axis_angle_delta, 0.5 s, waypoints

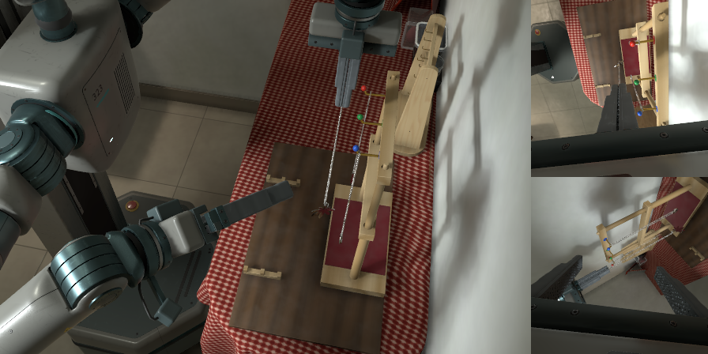R 501 -292 458, 58 75 -33, -61 12 -78, 128. L 598 -56 465, 0 0 -100, 100 2 0, 0. Base. Camera 616 -713 1113, -13 58 -80, 97 22 0

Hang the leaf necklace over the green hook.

right position: 0.0 0.0 0.0
left position: 1.4 0.3 -1.0; rotation: -0.07 -1.00 -0.01 1.5; gripper: 0.3
base: 0.0 0.0 0.0
